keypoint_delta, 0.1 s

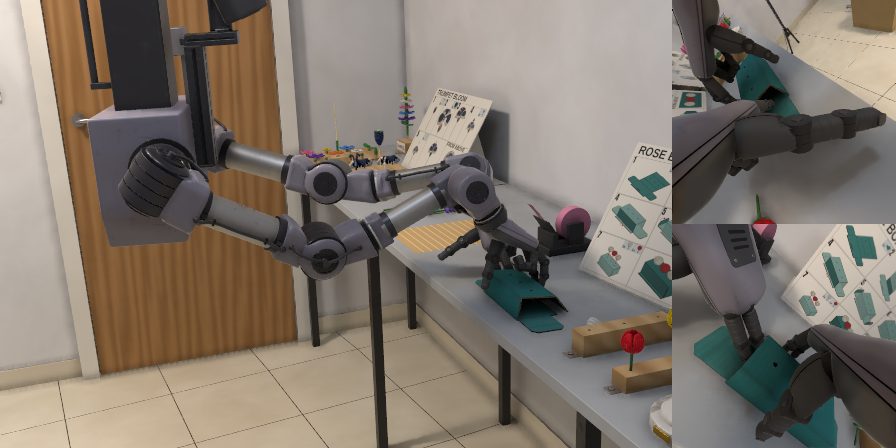R 318 582 1496, -6 99 -10, 95 8 30, 96, tips 15 -13 123, 26 106 124, 5 106 125, -11 40 67, -27 37 60. L 301 614 1640, 5 98 19, -23 -17 96, 96, tips 111 -8 76, 30 -143 98, 5 -157 98, -11 -38 59, -27 -36 54. Base. Camera 1419, -2 28 96, 100 6 0

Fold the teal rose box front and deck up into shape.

R497507502502497499486501497t500500500i498486503m500500500r501500501l500500500 L499505498494494507498502510t500500500i501496495m500498498r500500500l500500500 B500500500
